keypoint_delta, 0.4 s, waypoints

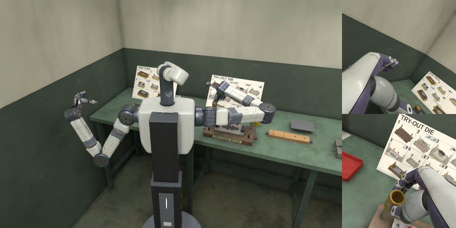R 295 874 1678, -26 95 18, 39 -7 92, 25, tips 15 25 124, 24 66 126, 6 66 125, -10 42 56, -22 42 51. L -534 721 1492, 56 23 79, 74 28 -61, 96, tips 15 12 123, 21 -106 124, 4 -106 125, -13 -107 122, -28 -104 102. Base. Camera 1075, -1 50 87, 100 3 0

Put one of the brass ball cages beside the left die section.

R497561502511500510499503483t504531488i497482494m500485494r500500500l500500500 L500500499 B500500500
